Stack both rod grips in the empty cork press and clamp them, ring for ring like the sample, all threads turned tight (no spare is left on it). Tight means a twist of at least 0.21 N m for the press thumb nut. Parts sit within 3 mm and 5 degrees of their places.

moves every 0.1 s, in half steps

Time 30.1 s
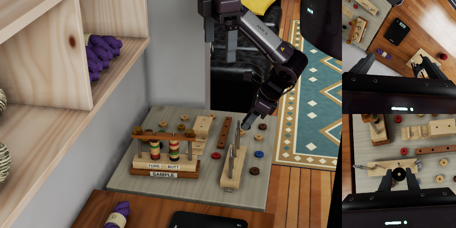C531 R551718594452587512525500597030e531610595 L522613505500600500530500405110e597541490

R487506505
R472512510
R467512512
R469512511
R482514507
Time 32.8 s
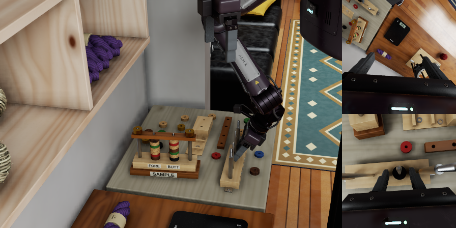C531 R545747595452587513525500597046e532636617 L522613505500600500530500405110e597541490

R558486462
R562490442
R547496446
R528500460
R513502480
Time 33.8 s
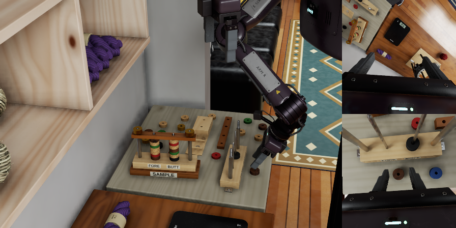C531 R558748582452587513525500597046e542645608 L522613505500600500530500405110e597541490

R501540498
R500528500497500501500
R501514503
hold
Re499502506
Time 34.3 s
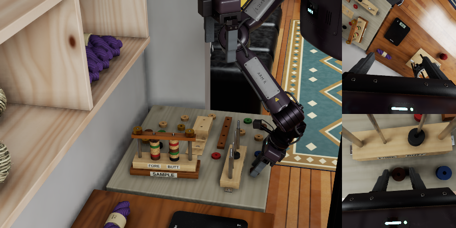C531 R558755582451586512525501597046e544647607 L522613505500600500530500405110e597541490

hold
hold
R500500500500500500460
R500500500500500500460
R501498503500500500460
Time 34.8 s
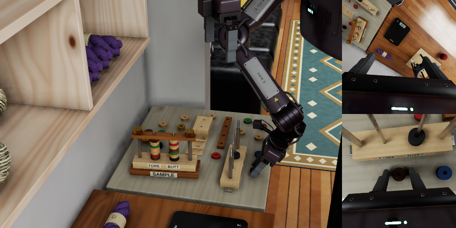C531 R558755582451587512525501597039e544648608 L522613505500600500530500405110e597541490

R501498503500500500461
hold
hold
R502496501
R497480501e492498514
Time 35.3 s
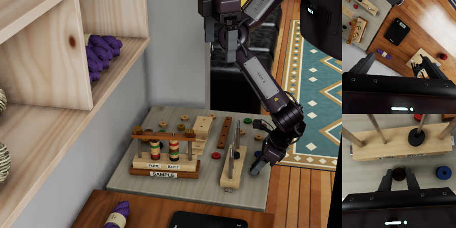C531 R558754582451587512525500597030e544648608 L522613505500600500530500405110e597541490

R489460500
R484436497
R479420493e465446481
R475412492e460406441
R473410493e463388434
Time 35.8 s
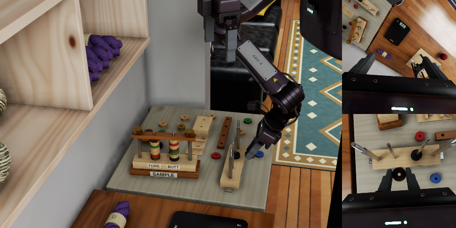C531 R552734580452587511525501597030e536636605 L522613505500600500530500405110e597540490

R474414495e470394452
R477420497e478406469
R483440499e487426479
R491462501e494444482
R497480503e497468492
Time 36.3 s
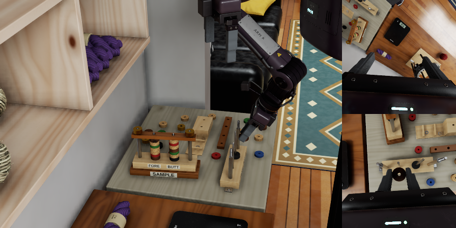C531 R547718579451587512525501597030e531613596 L522613505500600500530500405110e597541490

hold
hold
hold
hold
R485506504e494486504
R470510509e491482511
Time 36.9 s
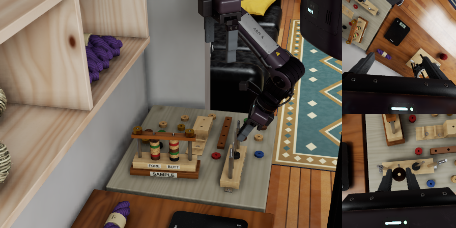C531 R545719579451586512525500597030e531611596 L522613505500600500530500405110e597540490

R466512509e487488520
R469514511e489494519
R482514507e495500511
R497518503e499512506
R504530502e504522500
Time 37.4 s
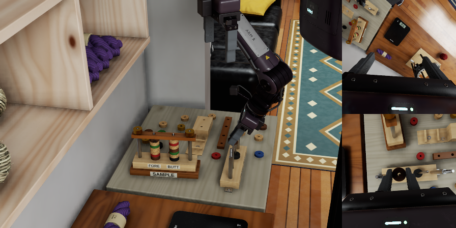C531 R539724581452587512525500597030e529611599 L522613505500600500530500405110e597541490

R504542502e507530499
R504558502500500500500e507554514
R502572501e506574531
R501574503e510576537
R500568504e512568538
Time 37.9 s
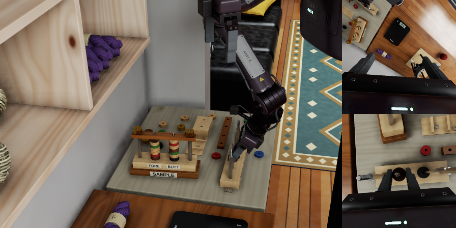C531 R539741580452586513526500597030e532626603 L522613505500600500530500405110e597541490

R503552503e512552533
R504534502e508536527
R504514502e503516514
R502504501e500502504
hold
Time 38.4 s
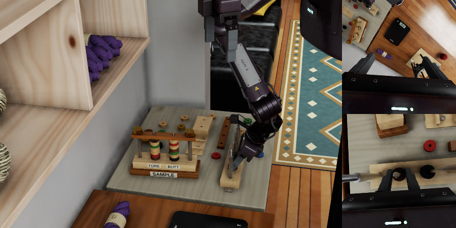C531 R539748580451587513525500597030e534635609 L522613505500600500530500405110e597540490

hold
hold
R501498503500500500516
hold
hold
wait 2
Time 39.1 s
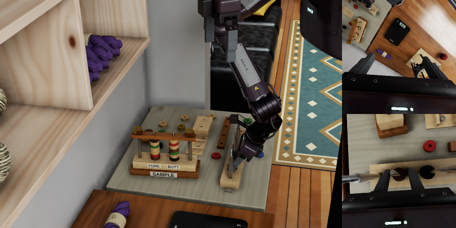C531 R539748581452587513525500597046e534635609 L522613505500600500530500405110e597540490

hold
R502494501
R504474502e491500520
R501448503e484492532
R497422507e474464519
